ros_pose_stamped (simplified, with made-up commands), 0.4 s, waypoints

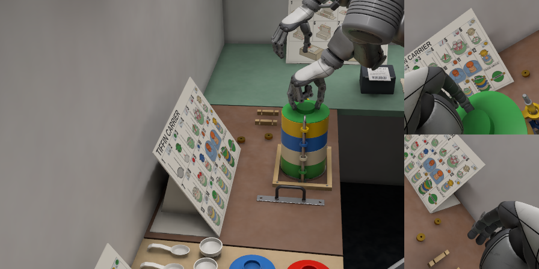R 607 -287 263, 0 0 -100, 90 43 0, 71, tips 12 8 134, 25 95 135, 7 95 135, -11 95 131. L 558 2 222, 0 0 -100, -98 -19 0, 31, tips 13 -17 134, 16 -80 135, 7 -49 67, -11 -47 60. Base. Camera 539 1319 950, 21 -82 -53, -98 -20 -7
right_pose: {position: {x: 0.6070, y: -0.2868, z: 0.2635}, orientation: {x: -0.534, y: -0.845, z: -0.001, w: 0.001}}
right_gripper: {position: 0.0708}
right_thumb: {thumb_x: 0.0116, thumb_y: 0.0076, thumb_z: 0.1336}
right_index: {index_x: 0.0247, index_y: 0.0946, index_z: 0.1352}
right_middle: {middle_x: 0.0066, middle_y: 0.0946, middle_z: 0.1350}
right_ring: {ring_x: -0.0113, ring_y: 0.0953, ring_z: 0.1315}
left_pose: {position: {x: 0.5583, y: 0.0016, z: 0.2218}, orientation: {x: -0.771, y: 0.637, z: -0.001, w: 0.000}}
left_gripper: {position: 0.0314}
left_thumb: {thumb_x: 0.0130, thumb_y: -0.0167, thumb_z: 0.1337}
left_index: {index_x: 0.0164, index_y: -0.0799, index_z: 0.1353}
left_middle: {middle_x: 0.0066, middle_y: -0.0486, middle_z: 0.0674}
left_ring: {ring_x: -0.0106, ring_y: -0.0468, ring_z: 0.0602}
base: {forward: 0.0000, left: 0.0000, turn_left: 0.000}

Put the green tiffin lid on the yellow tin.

right_pose: {position: {x: 0.6068, y: -0.2867, z: 0.2636}, orientation: {x: -0.534, y: -0.845, z: -0.001, w: 0.000}}
right_gripper: {position: 0.0712}
right_thumb: {thumb_x: 0.0117, thumb_y: 0.0073, thumb_z: 0.1336}
right_index: {index_x: 0.0250, index_y: 0.0953, index_z: 0.1351}
right_middle: {middle_x: 0.0066, middle_y: 0.0953, middle_z: 0.1352}
right_ring: {ring_x: -0.0113, ring_y: 0.0958, ring_z: 0.1314}
left_pose: {position: {x: 0.5583, y: 0.0018, z: 0.2248}, orientation: {x: -0.771, y: 0.637, z: -0.001, w: 0.000}}
left_gripper: {position: 0.0337}
left_thumb: {thumb_x: 0.0128, thumb_y: -0.0147, thumb_z: 0.1336}
left_index: {index_x: 0.0163, index_y: -0.0818, index_z: 0.1354}
left_middle: {middle_x: 0.0066, middle_y: -0.0478, middle_z: 0.0680}
left_ring: {ring_x: -0.0106, ring_y: -0.0469, ring_z: 0.0602}
base: {forward: 0.0001, left: 0.0000, turn_left: 0.000}
